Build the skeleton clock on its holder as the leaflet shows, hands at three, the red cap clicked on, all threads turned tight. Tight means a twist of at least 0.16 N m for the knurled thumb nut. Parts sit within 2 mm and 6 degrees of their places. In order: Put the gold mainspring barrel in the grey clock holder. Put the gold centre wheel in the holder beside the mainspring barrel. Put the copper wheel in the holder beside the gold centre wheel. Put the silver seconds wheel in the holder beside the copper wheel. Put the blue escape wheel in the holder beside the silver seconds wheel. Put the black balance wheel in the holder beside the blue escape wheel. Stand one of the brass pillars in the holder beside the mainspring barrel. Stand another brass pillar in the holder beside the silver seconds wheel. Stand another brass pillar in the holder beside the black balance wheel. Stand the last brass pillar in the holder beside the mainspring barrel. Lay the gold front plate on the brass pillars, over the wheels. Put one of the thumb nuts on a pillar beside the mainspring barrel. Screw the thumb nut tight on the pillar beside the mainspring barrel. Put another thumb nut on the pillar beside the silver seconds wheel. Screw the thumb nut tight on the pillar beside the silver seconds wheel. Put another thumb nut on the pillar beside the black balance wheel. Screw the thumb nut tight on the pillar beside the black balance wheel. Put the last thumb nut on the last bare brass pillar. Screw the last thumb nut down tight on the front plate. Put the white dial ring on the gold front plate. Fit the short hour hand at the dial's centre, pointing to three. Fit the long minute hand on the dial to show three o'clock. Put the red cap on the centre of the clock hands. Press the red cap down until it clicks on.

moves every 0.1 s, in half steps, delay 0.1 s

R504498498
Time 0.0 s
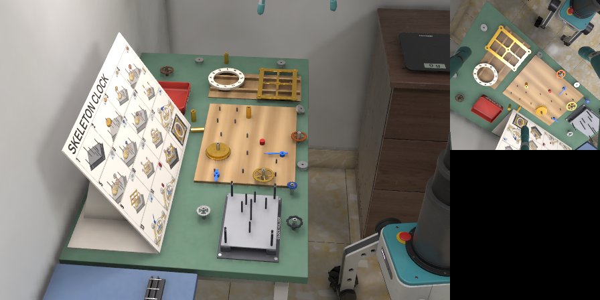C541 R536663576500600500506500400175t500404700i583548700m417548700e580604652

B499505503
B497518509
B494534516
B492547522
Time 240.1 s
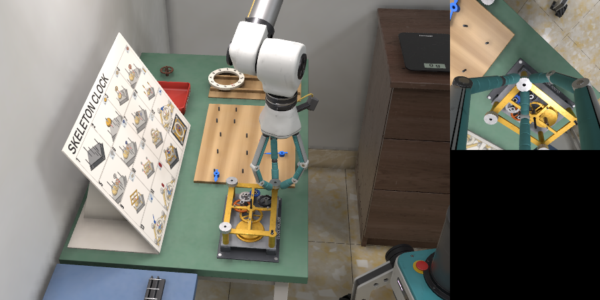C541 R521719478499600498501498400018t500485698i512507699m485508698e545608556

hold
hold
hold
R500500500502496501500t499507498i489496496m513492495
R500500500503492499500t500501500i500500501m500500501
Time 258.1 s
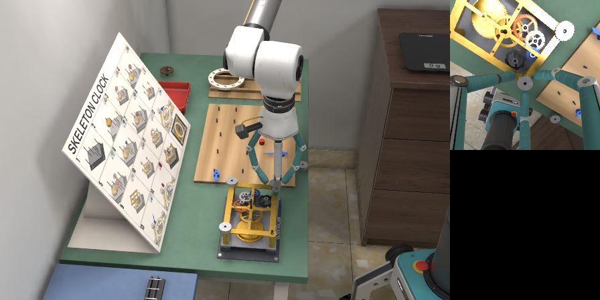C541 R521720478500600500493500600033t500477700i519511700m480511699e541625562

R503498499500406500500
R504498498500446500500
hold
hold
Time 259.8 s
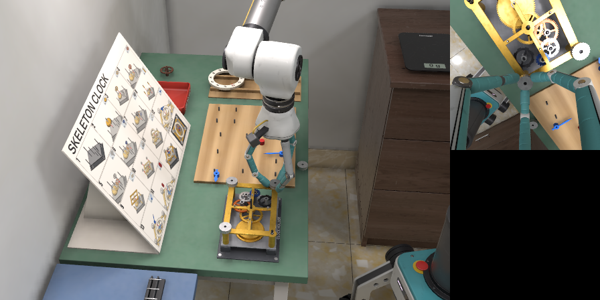C541 R521720478501600500471500596019t500484699i514507699m486508698e541626562

R503498499499634502500t500517494i479489491m520489492
R503498499499636502500t500519494i476488490m522487491
R502498501500636500500
R503498499500636500500e502482489
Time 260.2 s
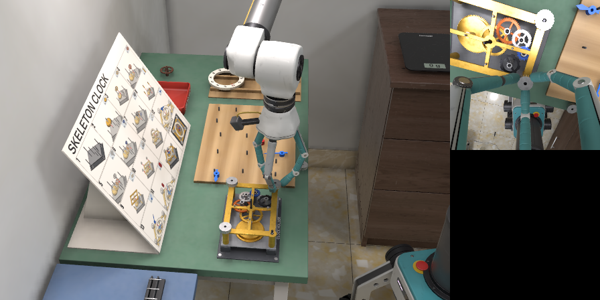C541 R521720478500600499545501589018t500485699i514506699m487508698e542623562

R503498499500636500500t500517494m521485491
R503498499500636500500t500516494i477492491m519485491
R503498499500636500500t500512496i481495494m514487494
R503498499500636500500t500510497i484497495m511489495
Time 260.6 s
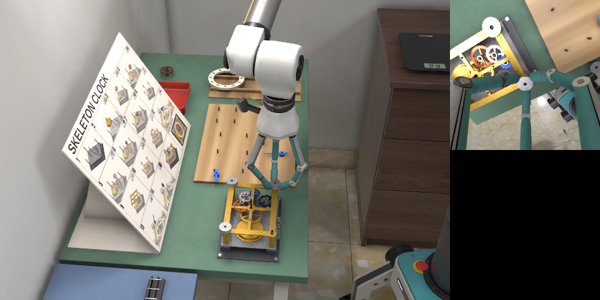C541 R520720478500600499594500534018t500485698i514506699m487509699e542620561

R504498498500636500500
R504498498500636500500i485496495m512489495
R502498497500636500500t500510497
R502498497500636500500e506476483
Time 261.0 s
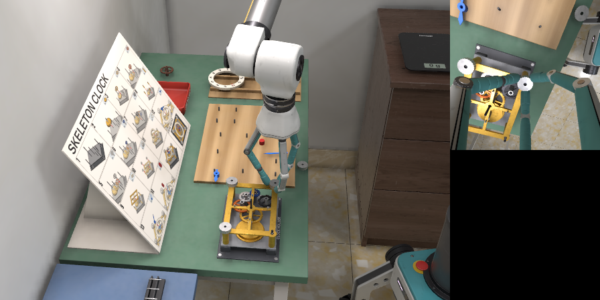C541 R521720479500600499591500459019t500485699i513507699m486509699e543617560

R502498497500636500500i484495495m514488494
R502498497500636500500t500512496i482494493m516487493
R501498498500634500500t500514495i480493492m517486492
R501498498500628500500i479493492m518486492
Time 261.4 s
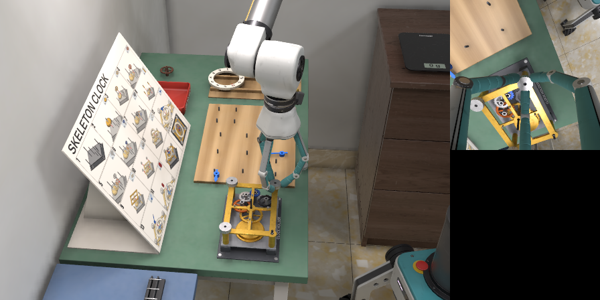C541 R521720478500600500538500407018t500485699i513507699m486508699e544612558

R499498497500592500500t500515495
R499498497500552500500i478492492m519485491
R499498497500520500500
hold
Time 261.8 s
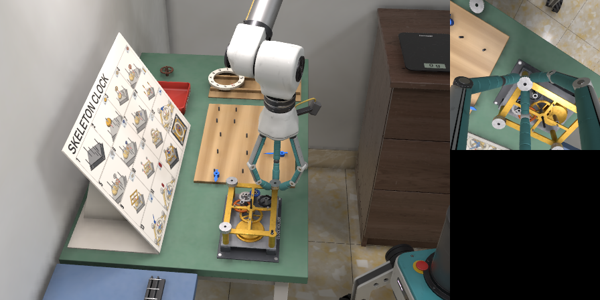C541 R521720478500600500489500401018t500485699i513507699m486508699e544610556

hold
hold
R499498497500494500500t500508497i489496496m510493496
R499498497500482500500t500499500i500500501m501500500
R499498497500444500500i501501500m499500500
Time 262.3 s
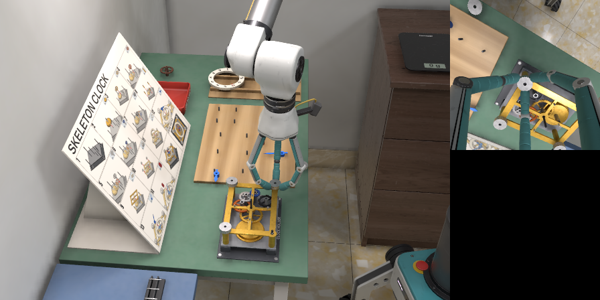C541 R521720478500600500488500401018t500485699i513507699m486508698e544610556

R499498497500406500500t500499500i501501500m498501500e496516507
R501498498500376500500t500499500i501501499
R501498498502364501500t500498500i502501500m498502500
R503496499500362500500t500497500i503501500
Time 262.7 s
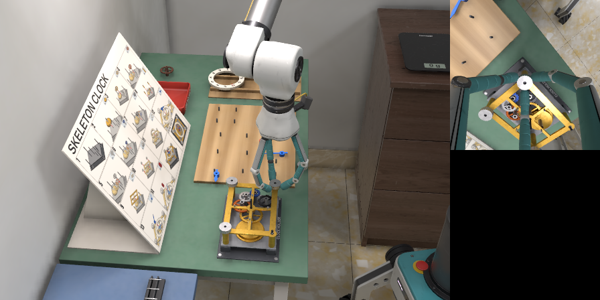C541 R520720478500600500529500404024t500482699i516509699m484509699e544612556

R503498499500362500500t500498500
R503498499500360500500i502501500
R501498498500360500500t500499500m498501500
R501498498500360500500i501501500
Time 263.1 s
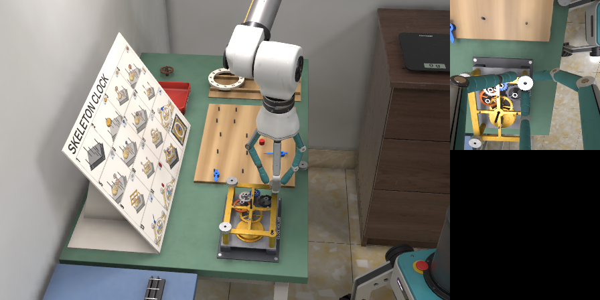C541 R520720478500600500588500453029t500479699i518510699m483510699e543616559

R503498499500360500500t500498500i501501500e496520510
R503498499500360500500
R503498499499360502500
R504498498500360500500
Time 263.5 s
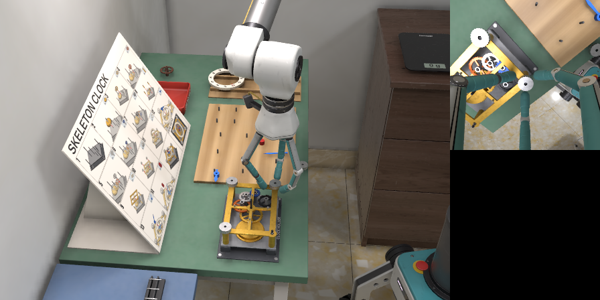C541 R520720478500600500596500529032t500477699i520511699m481511699e542619560

R501498498500362500500
R501498498500362500500
R501498498500362500500e497520505
R503498499500360500500
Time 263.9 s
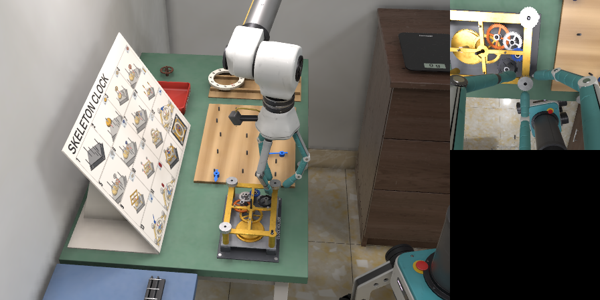C541 R520720478500600500547500588033t500477699i520511699m481511699e541623561

R503498499500360500500
R504498498500360500500e499514506
R503498499500360500500
R501498498500360500500
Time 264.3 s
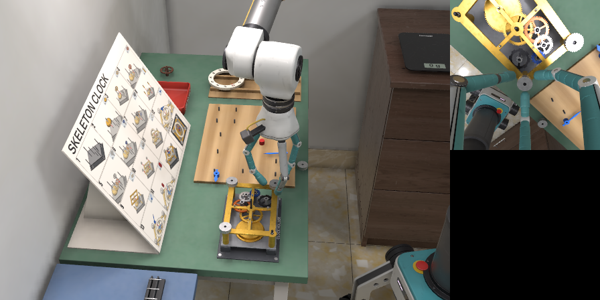C541 R520720478500600500471500596033t500477699i520511699m481511699e541626562

R501498498500360500500
R501498498500360500500
R504498498500360500500e499512502
R504498498500360500500
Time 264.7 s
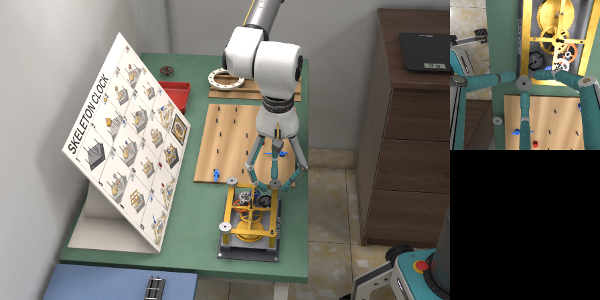C541 R520720478500600500412500547033t500477699i520511699m481511699e541628563

R504498498500360500500
R501498498500360500500
R501498498500368500500
R501498498500404500500
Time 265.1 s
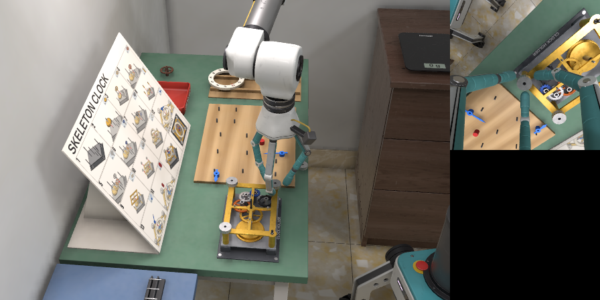C541 R520720478500600500404500471033t500477699i520511699m481511699e541630563

R503498499
hold
hold
hold
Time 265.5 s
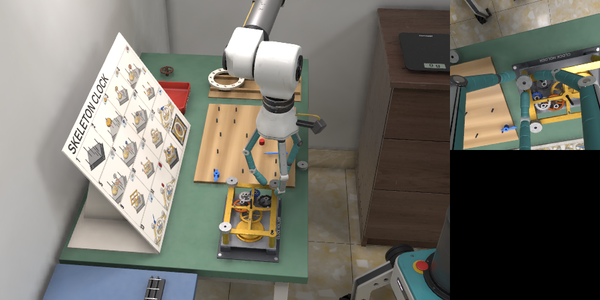C541 R520720478500600500425500434033t500477699i520511699m481511699e541631563

hold
R502498497t500504500i496498500m503498500
R499498494502504501500
Rt500504500i496498500
R497498493502506501500t500499500i496498500m503498500
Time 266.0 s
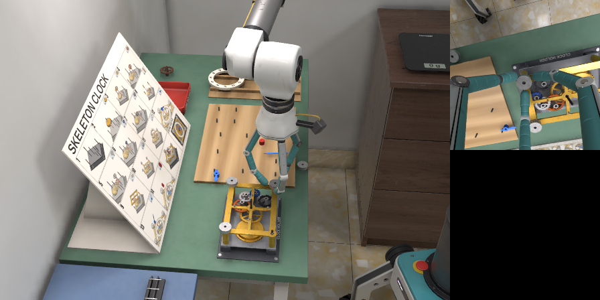C541 R520720478500600500424500435026t500480699i516509699m483510699e541631563

R499498494500508500500m503498501
R499498497500510500500
R501498498500512500500t500514496i486492494m513492495e500496500
R501498498500520500500t500525491i473484487m526485487
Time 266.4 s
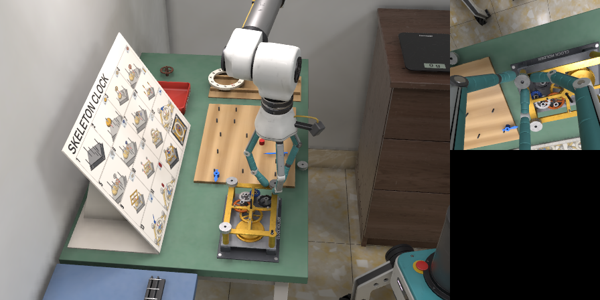C541 R520720478500600500421500438023t500478699i514508699m487508700e541631562

R500498500500554500500t500527490i470483485m527484485
R499496502500594500500t500527490i472482485m527484486
R501496503500626500500t500530489i470479484m530481484
R501496503500642500500t500533487i466477480m532478481e502486504
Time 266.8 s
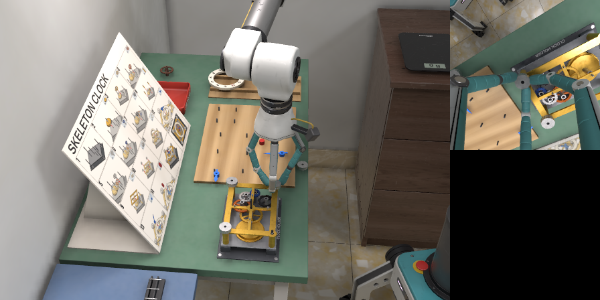C541 R519720478501600500406501467016t500480698i510507698m491507697e541630562

R502496504502646501500t500534486i465476479m533477480
R502496504502646501500m532477481
R505496503501646503500t500533486i466477479m531477481
R505496503501646503500t500530489i470478483m527479484
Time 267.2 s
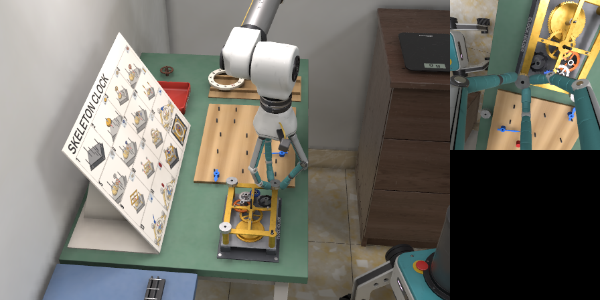C541 R520720479501600500411501546016t500481698i509507698m491507697e541628562

R506496501499646502500t500531488i468477482m529478483
R506496501500646500500t500534486i465475479m532476480e502484504
R506496501500648500500m532475480
R507494500500644500500i466475479
